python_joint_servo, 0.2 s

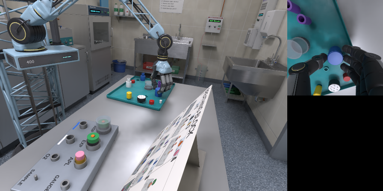R joints -31 50 6 84 -6 46 49, 699 437 55, 0 0 -100, 98 -18 0, 43, tips 0 -34 176, 30 28 178, 0 33 178, -30 28 178. Torso joints 552. Base. Camera 1180 -348 439, -55 72 -43, 77 63 6
arm.servo_j([-0.534, 0.875, 0.102, 1.462, -0.113, 0.808, 0.854])
arm.gripper.move(0.043)
arm.move_thumb(0.000, -0.034, 0.176)
arm.move_index(0.030, 0.028, 0.178)
arm.move_middle(0.000, 0.033, 0.178)
arm.move_ring(-0.030, 0.028, 0.178)
torso.move(0.552)
base.move(0.000, 0.000, 0.000)

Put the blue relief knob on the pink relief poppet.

arm.servo_j([-0.534, 0.875, 0.103, 1.461, -0.113, 0.808, 0.854])
arm.gripper.move(0.026)
arm.move_thumb(0.000, -0.018, 0.171)
arm.move_index(0.030, 0.023, 0.176)
arm.move_middle(0.000, 0.024, 0.176)
arm.move_ring(-0.030, 0.023, 0.176)
